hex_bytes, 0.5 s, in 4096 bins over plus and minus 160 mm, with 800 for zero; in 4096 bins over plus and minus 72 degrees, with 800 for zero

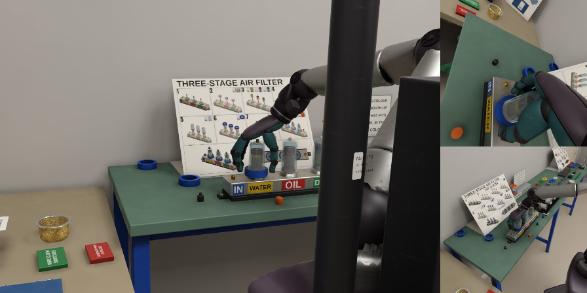R 95 335 1183, 1 100 1, -99 1 15, 64, tips 15 7 124, 21 86 125, 4 87 125, -13 86 122, -28 88 109. Base. Camera 409, 0 23 97, 100 -2 0

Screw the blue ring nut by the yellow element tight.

8007F48127FA80069298F8018488008007AC8007FF7BE8018007AB8008017A2802800800800
